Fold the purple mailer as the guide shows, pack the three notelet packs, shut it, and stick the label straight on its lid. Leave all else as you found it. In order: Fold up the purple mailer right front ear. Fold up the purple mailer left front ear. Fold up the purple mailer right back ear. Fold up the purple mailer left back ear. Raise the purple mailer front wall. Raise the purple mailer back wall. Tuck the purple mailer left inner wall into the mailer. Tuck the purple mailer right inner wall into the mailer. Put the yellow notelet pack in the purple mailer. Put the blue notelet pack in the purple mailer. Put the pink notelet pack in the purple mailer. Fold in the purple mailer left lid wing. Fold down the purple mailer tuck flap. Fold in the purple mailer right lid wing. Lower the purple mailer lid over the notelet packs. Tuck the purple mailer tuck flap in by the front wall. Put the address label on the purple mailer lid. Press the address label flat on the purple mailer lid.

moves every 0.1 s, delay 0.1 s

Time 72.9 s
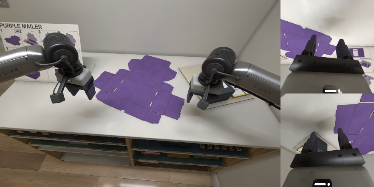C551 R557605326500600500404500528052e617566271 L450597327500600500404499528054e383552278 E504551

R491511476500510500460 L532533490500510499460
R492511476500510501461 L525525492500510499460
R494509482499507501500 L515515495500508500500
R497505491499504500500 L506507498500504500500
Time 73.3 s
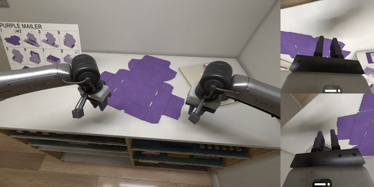C551 R554610316500600500409500542016e620568269 L462610323500600500409500542018e390556284 E504551

R499501498500501500500 L501501500
hold
hold
B500505500
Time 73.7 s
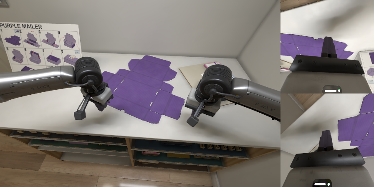C551 R554611314500600500410500543000e621568268 L463611323500600500410500543000e391557285 E504551

B500518499
B500534499
B500547499
B500551499
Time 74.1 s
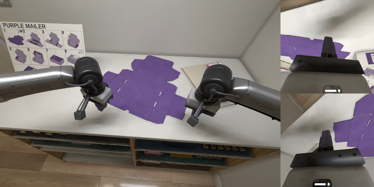C551 R554611314500600500410500543000e623568268 L463611323500600500410500543000e393557285 E504551

B500547499
B500534499
R503499500 B500517499
R503499500
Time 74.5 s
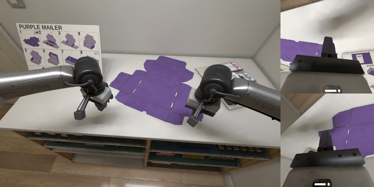C551 R553611314500600500410500543000e623568268 L463610323500600500410500543000e393557285 E504551

hold
hold
hold
hold
